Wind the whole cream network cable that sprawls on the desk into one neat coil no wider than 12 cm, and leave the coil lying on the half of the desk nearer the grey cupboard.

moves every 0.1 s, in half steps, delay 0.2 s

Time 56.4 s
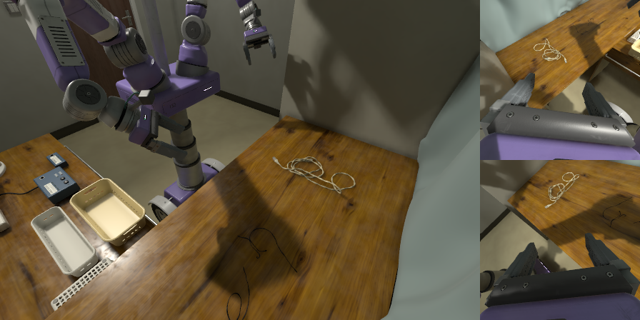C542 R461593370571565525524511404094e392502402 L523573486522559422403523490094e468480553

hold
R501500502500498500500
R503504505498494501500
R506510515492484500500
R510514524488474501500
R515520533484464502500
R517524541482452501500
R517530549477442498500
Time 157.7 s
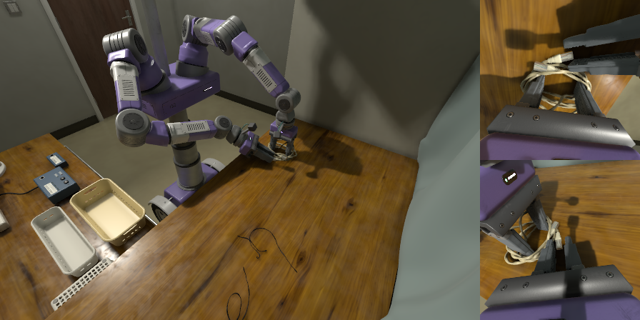C542 R533644413586549482480500402022e417596394 L542647425500600500419500559059e492546462

R507500496
hold
hold
R502500499500502500479
R502500499
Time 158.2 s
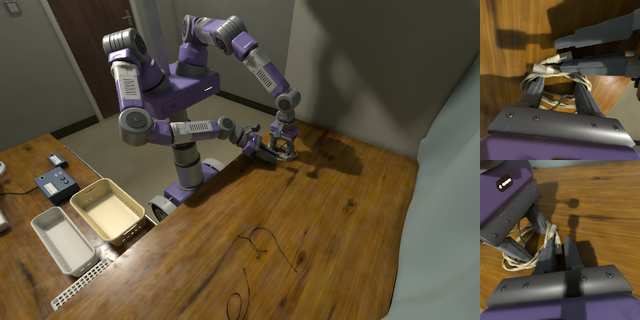C542 R535644412586549482480500402022e419596394 L542647425500600500419500559059e492546462

hold
hold
hold
hold
hold
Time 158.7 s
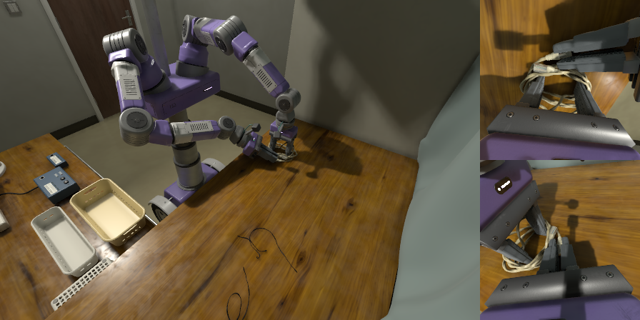C542 R536644412585549482479500402011e419596394 L541647425500600500419500559059e492546462

hold
R501494496498488494500
R502490493499476488500
R501488489499468488500
R502492491500464492500 L500502500500502500500
R502494491501462496500 L500502500500506500500
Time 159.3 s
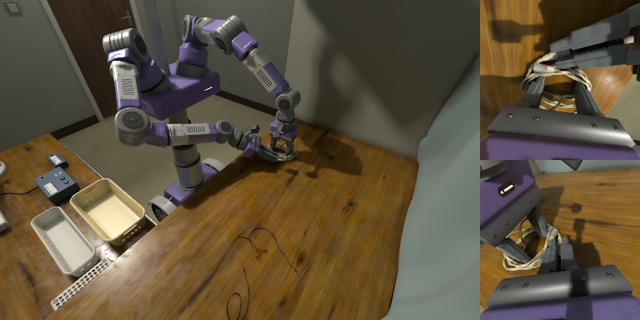C542 R536642411589544491490500400011e417595393 L541647425500600500419500559059e492546462

R502496491499462498500 L500502500500514500500
R497498490500462500500 L500502500500526500500
R491498488501462502500 L500500500500540500500
R484500486500462506500 L500500500500558500500
R479502485496462509500 L500502500500576500500
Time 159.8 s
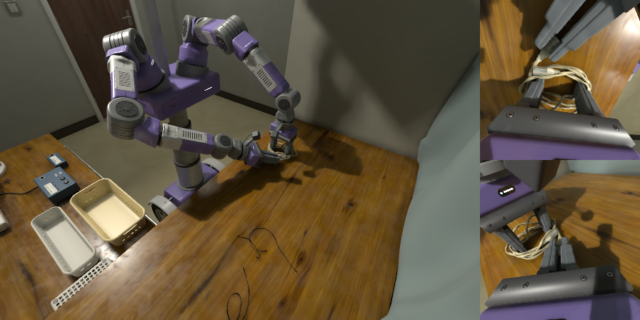C542 R536641408588541522525500403011e417585388 L541647425500600500429500570059e492546462

R475502482494464510500 L500502500500592500500
R470502479494468510500 L500500500500602500500
R468500479496472509500 L500500500500608500500
R470500481496476509500 L502502499500608500500
R475498484497486505500 L500502500500608500500
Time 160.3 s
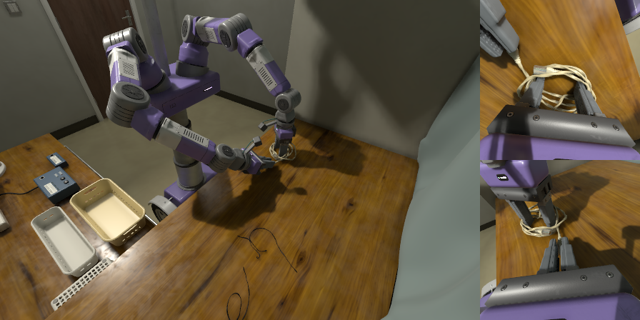C542 R529641403573549547554499416011e423573386 L541647425499600500501500600059e496544465

R478500485499494502500 L501502502500608500500
R481500489499498502500 L501500502500606500500
R485498489 L500500500500606500500
R484498488 L500502500498608501500
R480500487499500502500 L500502500498600501500
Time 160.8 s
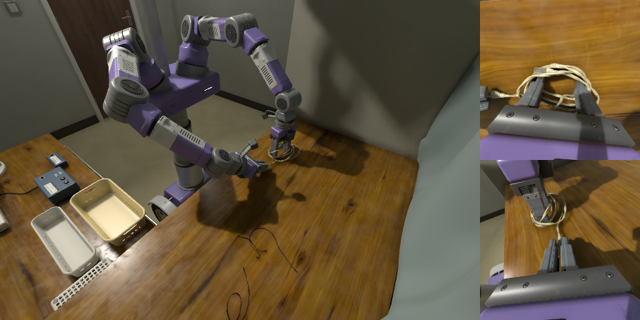C542 R523641399567553552562500421011e424569386 L541647425500600500585500553059e501544469

R485500491 L500502500500562500500
L499502498500524500500
L500502500500504500500
hold
R498500499 L500502500500506500500
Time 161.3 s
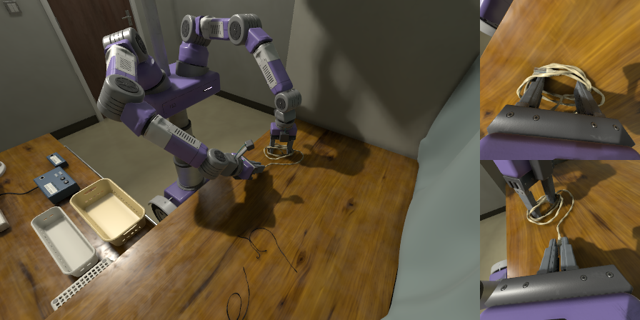C542 R519641397566554552562500421011e421567385 L541647425500600500600500497059e504543472

R481498484498500501500 L500502500500546500500
R461498471497500503500 L500502500500586500500
R450498465497500505500 L502500499500606500500e511502512
R450498465495500505500e466482490 L502500499498610501500
R450500465495500505500e467484492 L500502500498610501500
